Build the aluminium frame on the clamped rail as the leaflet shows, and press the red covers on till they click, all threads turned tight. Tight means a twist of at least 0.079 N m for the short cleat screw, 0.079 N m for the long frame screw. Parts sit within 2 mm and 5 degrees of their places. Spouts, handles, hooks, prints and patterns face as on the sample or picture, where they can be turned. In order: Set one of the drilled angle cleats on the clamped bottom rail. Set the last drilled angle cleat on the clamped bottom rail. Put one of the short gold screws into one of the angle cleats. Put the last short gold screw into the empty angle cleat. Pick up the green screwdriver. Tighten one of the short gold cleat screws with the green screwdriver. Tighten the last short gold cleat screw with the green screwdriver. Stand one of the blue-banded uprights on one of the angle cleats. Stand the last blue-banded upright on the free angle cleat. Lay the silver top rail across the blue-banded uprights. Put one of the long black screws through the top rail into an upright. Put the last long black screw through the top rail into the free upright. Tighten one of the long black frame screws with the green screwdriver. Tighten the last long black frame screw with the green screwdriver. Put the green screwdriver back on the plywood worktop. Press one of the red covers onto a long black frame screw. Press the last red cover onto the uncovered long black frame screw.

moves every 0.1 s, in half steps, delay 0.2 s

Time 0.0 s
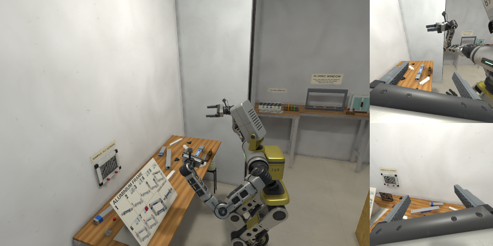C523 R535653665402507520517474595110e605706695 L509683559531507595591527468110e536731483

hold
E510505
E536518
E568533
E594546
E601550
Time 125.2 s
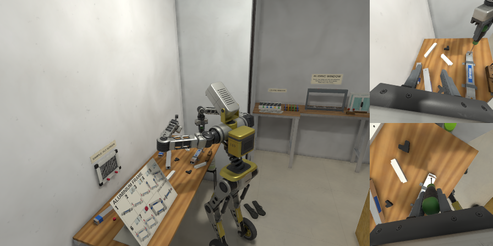C523 R527722716500600500594500535028e597680724 L468695675496562579588539473048e457665561

R500494500
R500488500
R500486500
R500488500
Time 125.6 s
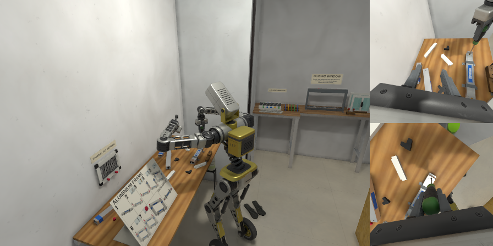C523 R527722716500600500593500537028e597680724 L468695675496562579588539473048e457665561

R500492500
hold
hold
R500488500e502486501 L500490500
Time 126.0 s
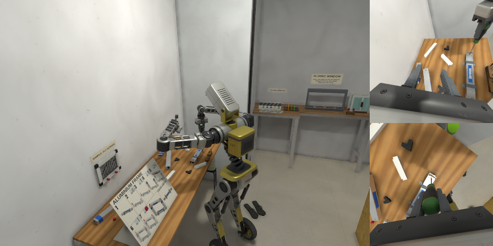C523 R527720716500600500593500537028e597679724 L468695675496562579588539473048e457665561

R500476497500496500500e503470502 L500478500
R497470490500482500500e499466502 L500460500
R492472484500466500500e491474498 L500442500e499492502
R488478473500448500500 L500422500e500480510
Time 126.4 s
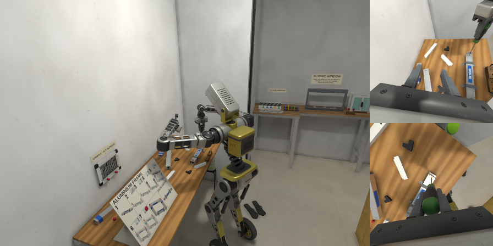C523 R527716716500600500592500540028e597674724 L468692675496562579588539473048e457664561

R486484466500432500500 L500410500
R485492461500422500500 L500402500
R485498461500420500500 L500402500
R484500462499420502500 L500400500
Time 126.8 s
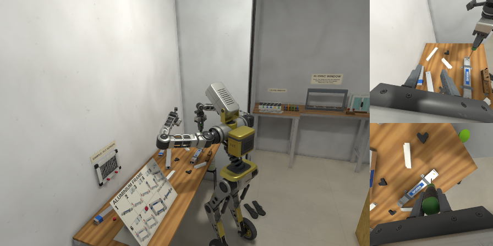C523 R524712709500600500567500574028e593672723 L468674675496562579588539473048e457659564

R484500462499422502500 L500400500e506458525
R485500461500422500500e476492492 L502402501e509454525
R485498461500420500500e477476490 L500404500
R484498462500420500500e476478489 L500416500
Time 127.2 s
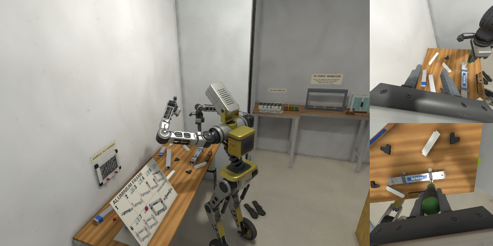C523 R520712700500600500506500600028e588671722 L469650675496562579588539473048e458650569

R484500462500420500500 L500430500
R485500461500422500500 L499452502
R485498461500422500500 L500470500
R485500461500420500500 L500486500
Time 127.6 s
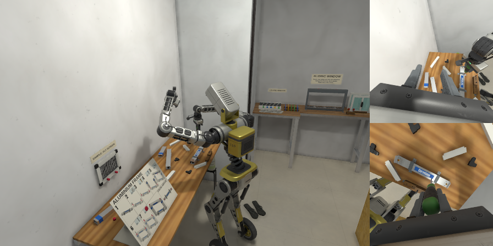C523 R517712692500600500455500589028e582669719 L469635674496562579588539473048e460643574

R484500462500420500500
R485500463499420502500
R484500462499420502500
R485500461500422500500
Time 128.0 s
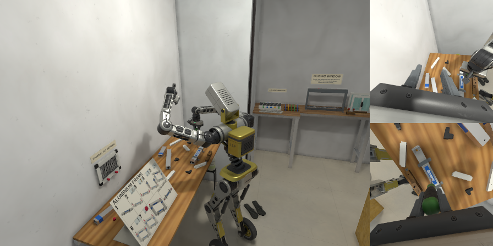C523 R513712683500600500409500541028e577669716 L469632675496562579588539473048e460642575

R485498461500422500500
R484498462500420500500
R484500462500420500500
R485500461502420501500
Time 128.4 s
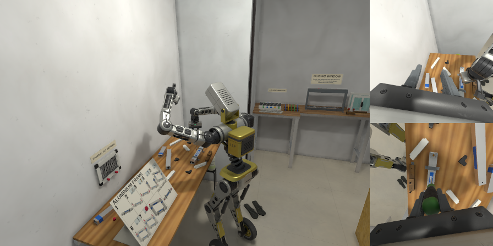C523 R510712675500600499400500490028e571669712 L469632675496562579588539474048e460642575

R485500461502420501500
R484498462500422500500
R484498462500422500500
R484500462500420500500
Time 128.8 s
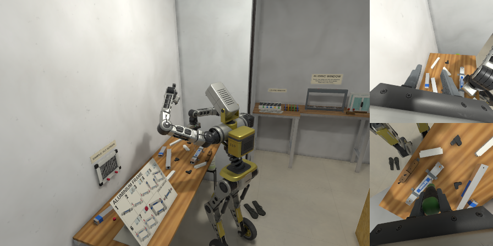C523 R506712666500600500429500430028e565669707 L469633675496562579588539474048e460642575

R485502463500422500500
R487504465500428500500
R488508470500436500500
R490516477500452500500
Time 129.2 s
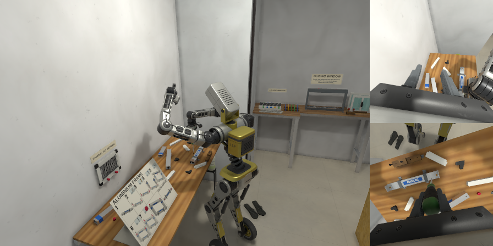C523 R504712659500600500472500404028e559669702 L469633675496562579588539474048e460642575

R494522485500468500500
R498524493500484500500
R500522497
R501514498
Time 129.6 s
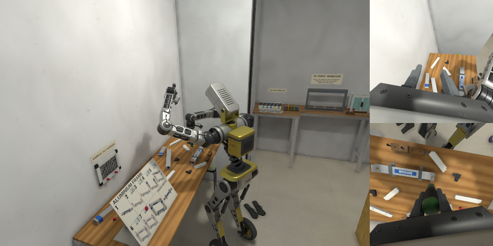C523 R502717654500600500505500400028e557671699 L469633675496562579588539474048e460642575

R500504500500500500500
R500500500
hold
hold
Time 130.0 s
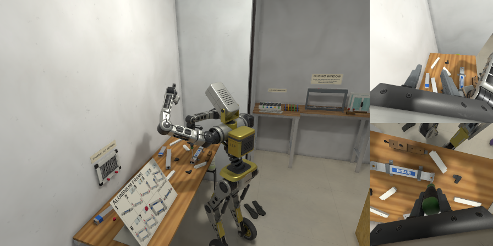C523 R502719654500600500505500400028e557672699 L469633675496562579588539474048e460642575

R500506500
R500512500
R502514501
R500512500500508500500
R500506500502546501500
